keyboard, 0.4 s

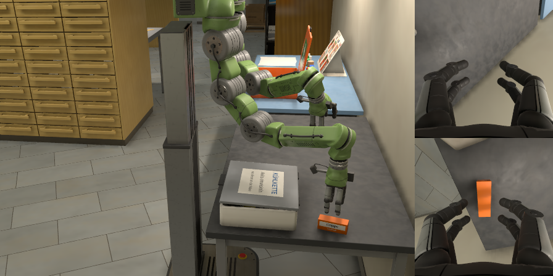R 410 839 1321, 0 100 0, 41 0 91, 56, tips 18 -36 147, 18 36 147, -18 36 147, -18 -36 147. L 447 664 1650, 38 82 43, 54 -57 62, 56, tips 18 36 147, 18 -36 146, -18 -36 146, -18 36 146. Base. Camera 939, -1 40 92, 100 3 0

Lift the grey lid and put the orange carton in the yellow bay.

R> d1 f51 s1 x7 thumb 0 4 -1 index 0 -4 -1 middle 0 -4 -1 ring 0 4 -1
